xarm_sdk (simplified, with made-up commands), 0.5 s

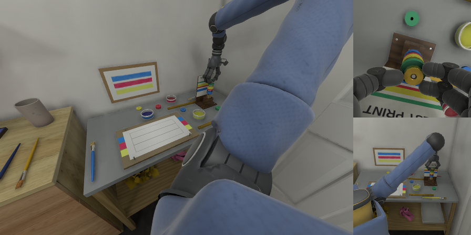R 246 -941 189, 1 1 -100, 37 93 1, 24, tips 0 -24 158, 15 24 160, -15 21 159. Base. Head -63 37. Camera 90 -86 505, 36 -71 -61, -89 -46 0
arm.set_servo_cartesian([246.4, -940.5, 189.1, 179.6, 0.3, 158.4])
arm.set_gripper_position(131)
arm.move_thumb(0.0, -23.7, 157.6)
arm.move_index(15.2, 23.6, 159.5)
arm.move_middle(-15.2, 21.1, 158.7)
base.move(0.0, 0.0, 0.0)
head.move(-62.9, 37.0)

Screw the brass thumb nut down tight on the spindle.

arm.set_servo_cartesian([246.9, -940.3, 189.4, 179.6, 0.6, 181.8])
arm.set_gripper_position(129)
arm.move_thumb(0.0, -22.9, 158.0)
arm.move_index(15.2, 22.8, 159.8)
arm.move_middle(-15.2, 20.4, 158.9)
base.move(0.1, -0.1, 0.0)
